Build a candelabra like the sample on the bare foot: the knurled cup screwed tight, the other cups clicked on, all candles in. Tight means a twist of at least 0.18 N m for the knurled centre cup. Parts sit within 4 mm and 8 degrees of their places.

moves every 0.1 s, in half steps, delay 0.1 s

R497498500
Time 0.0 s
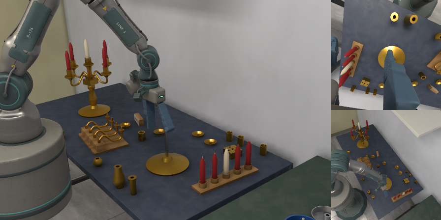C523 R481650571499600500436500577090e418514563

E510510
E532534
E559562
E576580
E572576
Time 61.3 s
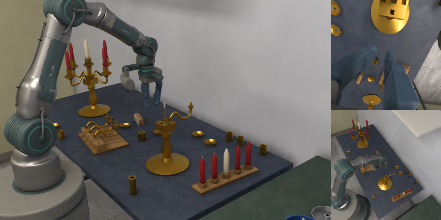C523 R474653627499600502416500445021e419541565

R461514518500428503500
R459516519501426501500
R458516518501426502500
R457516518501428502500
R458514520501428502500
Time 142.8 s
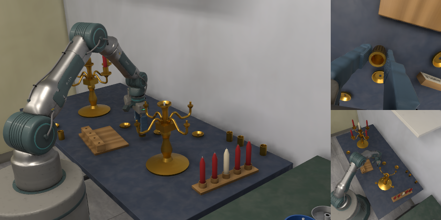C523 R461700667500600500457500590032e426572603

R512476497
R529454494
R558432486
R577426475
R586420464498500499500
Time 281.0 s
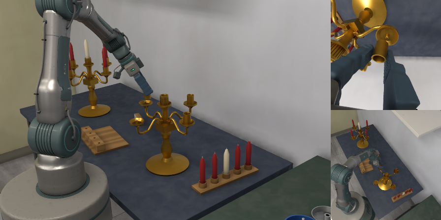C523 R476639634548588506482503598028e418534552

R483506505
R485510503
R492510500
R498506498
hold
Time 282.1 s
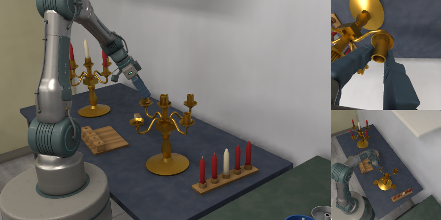C523 R473643635548588506482503598028e418535555

R501510496
R499510496
R498510498
R498506498
hold
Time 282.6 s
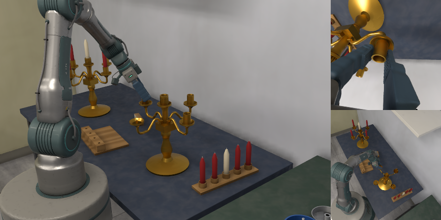C523 R473646635548588506482503598028e418535556

hold
R501504496
R501510496
R501512496
R501514496
R501516496
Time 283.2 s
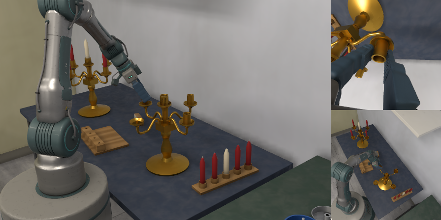C523 R473647635548588506482503598028e419535557

R501516494
R501516494502500500500
hold
hold
hold
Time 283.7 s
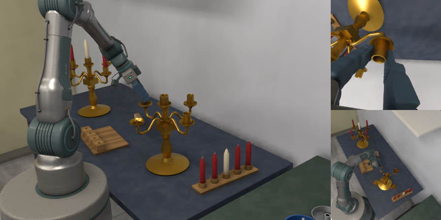C523 R473647635549587506482503598028e419536558

R503508495
R503502495
R503494495
R501490496
R501490496
hold
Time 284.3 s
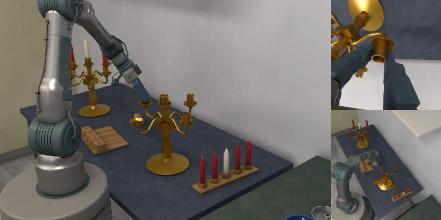C523 R474647635548588506482503598028e419535556

hold
R498494498
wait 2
R498498498
R498502498500500500512
hold
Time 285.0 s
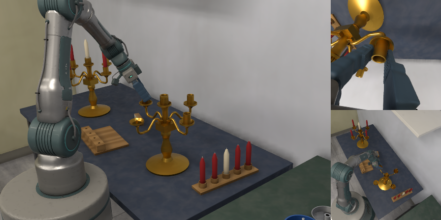C523 R474646635548587507482502598028e418535556

hold
hold
hold
hold
R500480500
R500460502
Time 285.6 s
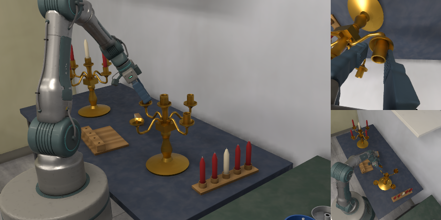C523 R473647635548588507482502598040e419535556

R495446503
R487450504
R458472514500498502500
R427502526499498504500
R403532537498496508500
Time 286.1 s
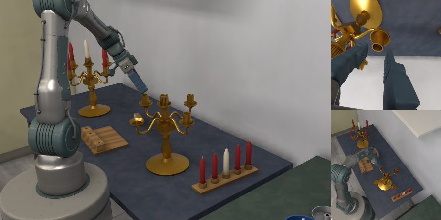C523 R468637638547588507481502598040e416534552

R391548541498494512500
R388556543499492516500
R388558542498492518500
R387560543498492518500
R384558543497490518500
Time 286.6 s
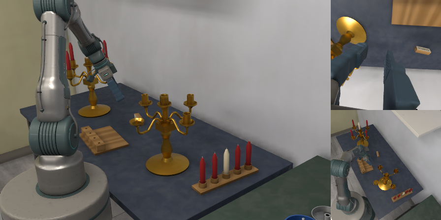C523 R441650649537593507476502597040e412537563

R383558543497490520500
R384556542496490520500
R385556542496490520500
R385554543498490520505
R383552545497490520500
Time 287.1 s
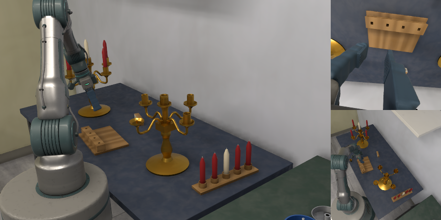C523 R411665660523597505468502595040e404545578

R385552544495492520500
R383552544496492518500
R384552543497492518500
R388550541498492516500
R397548539496492514500
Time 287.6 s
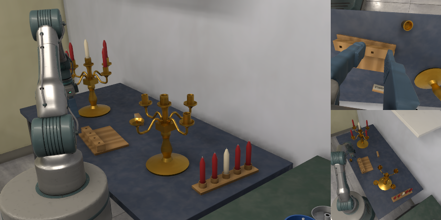C523 R382679671508600502461501592045e394557593

R411544533497494512500
R429542527500496511500
R452538517
R473534510
R489520504
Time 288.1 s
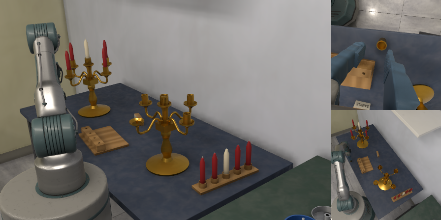C523 R364689678501600500458501591045e385571602

hold
hold
hold
R497518496
R494540493
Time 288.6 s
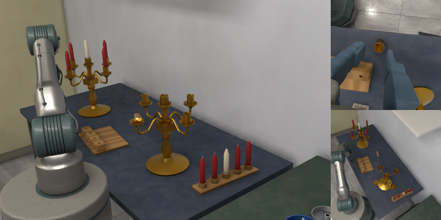C523 R362692679500600501458500591045e384573604

R495554491
R499552493
R502542492499500502500
R503530493
R503514495
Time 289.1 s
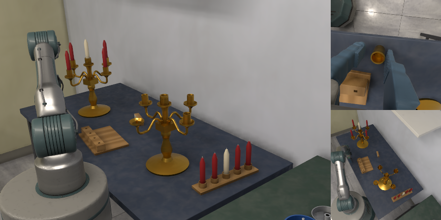C523 R362705678500600500458500591045e383579607

hold
hold
R500496496501500498460
R500496496501500498460
R499496497500498500460
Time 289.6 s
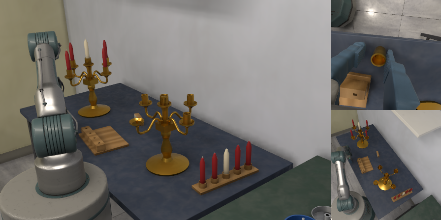C523 R362707677500600500458500591039e383579608

R501498498500500500471
R501498498500500500500
hold
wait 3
R499484497
R501472498
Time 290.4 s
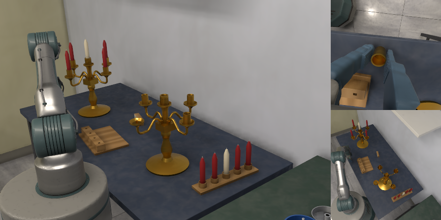C523 R362707677500600500457500590028e383579608

R501464498
R501468498
R499478497
hold
hold
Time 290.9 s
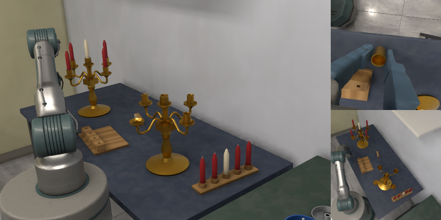C523 R362700677500600500457500590028e384576606

hold
R505472494
R514448485
R536428466
R558430448
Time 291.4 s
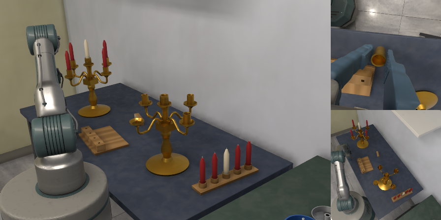C523 R364694676500600500457500590028e385572603

R579436433
R588444423
R593448418
R594450416
R593452416499500497500
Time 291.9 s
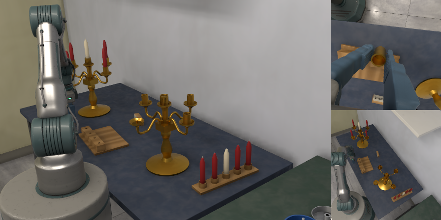C523 R385680658500600501457499590028e396554589

R595454417
R593452418
R593450418
R593448418501500498500
R595448419
